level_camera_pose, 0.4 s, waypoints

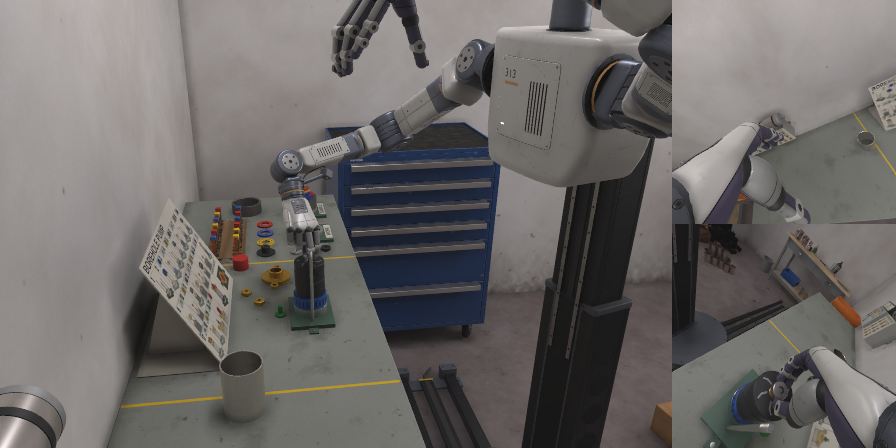R -75 614 1278, 0 100 1, 37 0 -93, 19, tips 14 31 124, 23 66 125, 7 64 125, -10 40 64, -21 40 57. L 58 93 760, 0 100 0, 93 0 38, 96, tips 15 12 123, 21 -106 124, 4 -106 125, -13 -107 122, -28 -104 102. Base. Camera 1589, 0 39 92, 100 1 0
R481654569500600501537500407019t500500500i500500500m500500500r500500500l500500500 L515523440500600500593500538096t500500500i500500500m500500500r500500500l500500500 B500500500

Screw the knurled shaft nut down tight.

R482653569500600500452500412004t503509498i499496499m499496499r500500496l500500496
